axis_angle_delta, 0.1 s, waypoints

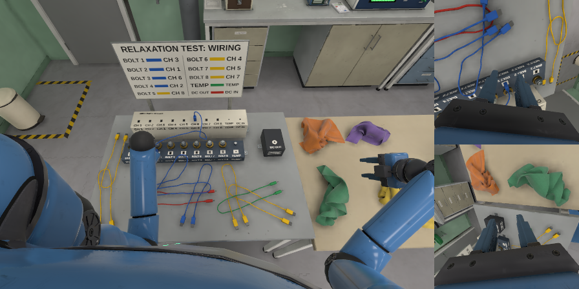R 527 -376 1123, 46 22 -86, -80 -32 -50, 40. L 404 396 992, 13 27 -95, 13 95 29, 36. Base. Head 16 58. Camera 98 19 1750, 52 14 -84, 27 -96 0

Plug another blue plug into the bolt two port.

right position: 0.0 -0.1 0.0; rotation: 0.31 0.04 -0.95 0.9
left position: -2.5 -0.8 -4.2; rotation: 0.28 0.86 -0.43 33.0
base: 0.0 0.0 0.0
head: -0.4 0.0
